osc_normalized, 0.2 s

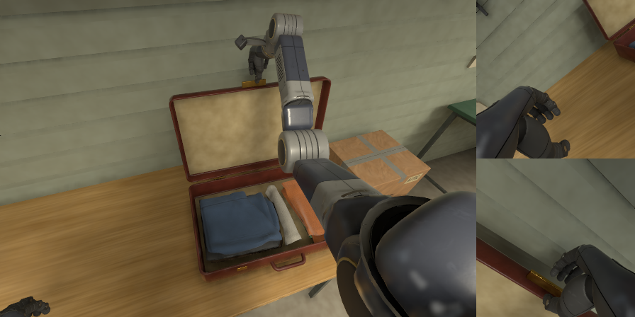R 733 -431 1321, 19 -3 -98, 96 -22 19, 30, tips 15 25 124, 21 70 125, 4 70 125, -12 70 122, -28 73 109. L 363 303 1082, 26 -5 -97, -94 20 -26, 42, tips 15 -18 124, 21 -75 125, 4 -76 125, -12 -76 121, -27 -78 109. Base. Head -27 46. Camera 106 -38 1669, 62 -32 -72, -46 -89 0

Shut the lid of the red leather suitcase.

[0.109, -0.020, -0.022, 0.001, 0.029, 0.002, 0.38, 0.000, 0.000, 0.000, 0.000, -0.009, 0.000, 0.000, 0.000, 0.000, 0.000, 0.000, 0.000, 0.000, 0.000, 0.000, 0.000, 0.000, 0.000, 0.000, 0.000, 0.000, 0.12, 0.000, 0.000, 0.000, 0.000, 0.000, 0.000, 0.000, 0.000, 0.000, 0.000, 0.000, 0.000, 0.000, 0.000, 0.000, 0.000, 0.000, 0.000, 0.000, 0.000]
